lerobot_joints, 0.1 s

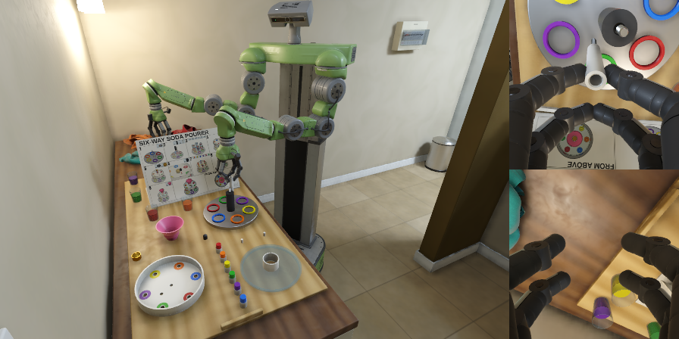R joints 51 15 80 19 117 151 -24, 395 -590 192, 0 0 -100, 0 100 0, 45, tips 18 -31 147, 18 30 146, -18 30 146, -18 -30 146. L joints -29 10 75 28 60 -148 -118, 517 -47 155, 2 0 -100, 89 -46 2, 10, tips 18 14 146, 18 -13 146, -18 -6 143, -18 6 143. Torso joints 737. Base. Camera 1322 587 719, -75 -47 -46, -53 85 -1
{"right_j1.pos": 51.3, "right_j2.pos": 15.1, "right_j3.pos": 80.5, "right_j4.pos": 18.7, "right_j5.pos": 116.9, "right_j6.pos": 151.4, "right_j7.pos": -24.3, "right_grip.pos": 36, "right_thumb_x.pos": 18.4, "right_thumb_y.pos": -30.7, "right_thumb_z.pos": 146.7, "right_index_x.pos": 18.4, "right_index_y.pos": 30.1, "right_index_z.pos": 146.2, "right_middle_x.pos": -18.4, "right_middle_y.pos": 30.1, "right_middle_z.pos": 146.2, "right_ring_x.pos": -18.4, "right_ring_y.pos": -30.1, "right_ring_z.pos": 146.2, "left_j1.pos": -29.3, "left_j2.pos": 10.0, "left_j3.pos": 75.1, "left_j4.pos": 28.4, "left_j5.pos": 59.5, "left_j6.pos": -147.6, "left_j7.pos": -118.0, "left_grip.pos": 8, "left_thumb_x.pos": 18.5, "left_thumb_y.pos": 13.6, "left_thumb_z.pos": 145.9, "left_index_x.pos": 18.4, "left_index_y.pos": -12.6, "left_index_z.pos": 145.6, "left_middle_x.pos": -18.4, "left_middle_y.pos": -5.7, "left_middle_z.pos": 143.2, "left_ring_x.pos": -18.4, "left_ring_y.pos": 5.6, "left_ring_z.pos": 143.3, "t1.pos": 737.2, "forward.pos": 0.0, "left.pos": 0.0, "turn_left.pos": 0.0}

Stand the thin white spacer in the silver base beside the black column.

{"right_j1.pos": 51.3, "right_j2.pos": 15.2, "right_j3.pos": 80.6, "right_j4.pos": 18.4, "right_j5.pos": 116.8, "right_j6.pos": 151.6, "right_j7.pos": -24.5, "right_grip.pos": 36, "right_thumb_x.pos": 18.4, "right_thumb_y.pos": -30.9, "right_thumb_z.pos": 147.1, "right_index_x.pos": 18.4, "right_index_y.pos": 30.4, "right_index_z.pos": 146.3, "right_middle_x.pos": -18.4, "right_middle_y.pos": 30.4, "right_middle_z.pos": 146.3, "right_ring_x.pos": -18.4, "right_ring_y.pos": -30.4, "right_ring_z.pos": 146.3, "left_j1.pos": -29.2, "left_j2.pos": 8.1, "left_j3.pos": 71.7, "left_j4.pos": 31.0, "left_j5.pos": 54.7, "left_j6.pos": -141.5, "left_j7.pos": -122.9, "left_grip.pos": 0, "left_thumb_x.pos": 18.4, "left_thumb_y.pos": 0.3, "left_thumb_z.pos": 140.0, "left_index_x.pos": 18.4, "left_index_y.pos": 4.5, "left_index_z.pos": 138.1, "left_middle_x.pos": -18.4, "left_middle_y.pos": 4.6, "left_middle_z.pos": 138.0, "left_ring_x.pos": -18.4, "left_ring_y.pos": -4.6, "left_ring_z.pos": 138.1, "t1.pos": 736.1, "forward.pos": 0.0, "left.pos": 0.2, "turn_left.pos": 0.0}
